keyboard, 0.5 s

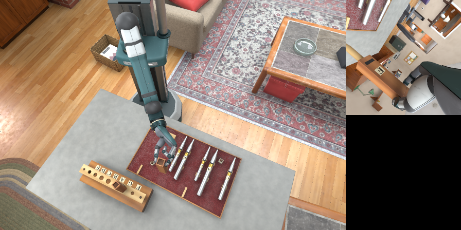R -89 829 208, -33 7 -94, 94 2 -33, 15, tips 15 27 125, 15 67 125, 7 45 63. Base. Camera 1154, -5 89 45, 100 5 0

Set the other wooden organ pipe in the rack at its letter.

> a104 r9 s30 i1 e8 x14
